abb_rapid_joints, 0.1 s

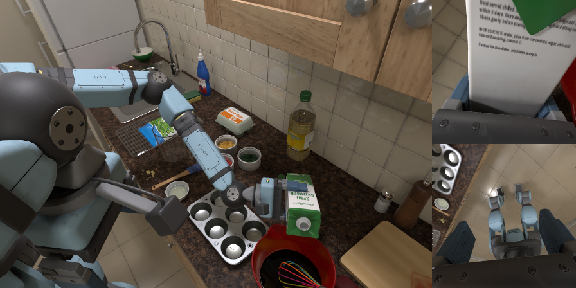R joints 103 18 -85 100 -76 97 -97, 512 -8 1386, 0 0 -100, 0 -100 0, 94. L joints 64 42 -99 81 -43 -50 -117, 779 306 1079, 100 -4 0, -2 -44 -90, 67. Torso joints 500. Camera 689 -145 1667, -19 73 -65, 98 16 -10
T_ROB_R: MoveAbsJ [102.8,18.5,-84.7,100.2,-76.3,96.9,-96.9], vmax, fine, tool0;
T_ROB_R: g_MoveTo 94.0;
T_ROB_L: MoveAbsJ [64.5,41.5,-98.9,81.2,-43.1,-49.5,-116.6], vmax, fine, tool0;
T_ROB_L: g_MoveTo 67.3;
Set_torso [499.9];

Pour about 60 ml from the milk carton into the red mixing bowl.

T_ROB_R: MoveAbsJ [102.8,18.6,-84.7,100.4,-76.3,96.8,-96.7], vmax, fine, tool0;
T_ROB_L: MoveAbsJ [65.6,41.7,-100.6,81.3,-42.9,-50.1,-122.8], vmax, fine, tool0;
T_ROB_L: g_MoveTo 65.0;
